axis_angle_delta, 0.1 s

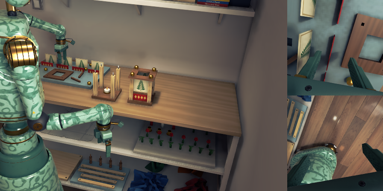R 370 -297 722, 0 0 -100, 0 -100 0, 110. L 379 572 873, 1 -1 -100, -66 -75 0, 58. Base. Camera -17 -1366 1625, 43 77 -47, 89 -46 6

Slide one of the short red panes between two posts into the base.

right position: 0.0 0.0 0.0
left position: -0.6 1.6 -1.5; rotation: 0.99 -0.16 -0.01 0.3
base: 0.0 0.0 0.0
